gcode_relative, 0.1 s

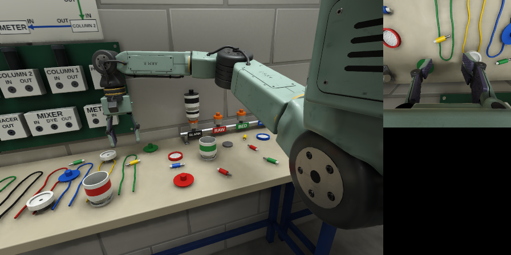R 709 310 82, -1 0 -100, 7 100 0, 66. Base. Camera 109 229 316, 91 -24 -35, -28 -96 -7

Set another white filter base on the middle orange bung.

G91 G1 X3.6 Y15.8 Z-2.8 A-0.3 B0.0 C0.4 S66.4
